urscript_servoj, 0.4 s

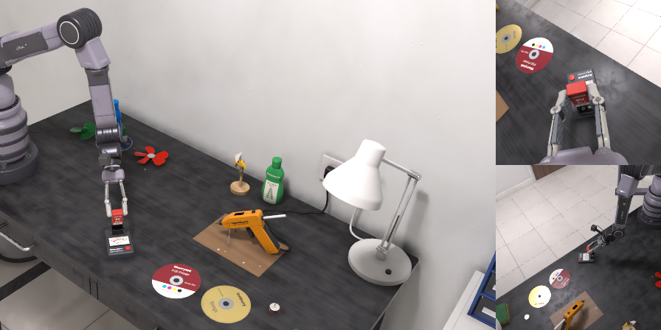R joints 34 56 115 -124 40 -10, 343 -357 102, 10 -70 -70, -99 -13 -1, 25. Camera 380 -1561 1060, 20 81 -55, 98 -17 10
servoj([0.5911, 0.9820, 2.0041, -2.1718, 0.6945, -0.1671])
rq_move(185)

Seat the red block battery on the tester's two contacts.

servoj([0.5907, 0.9926, 2.0444, -2.2828, 0.7209, -0.0138])
rq_move(218)
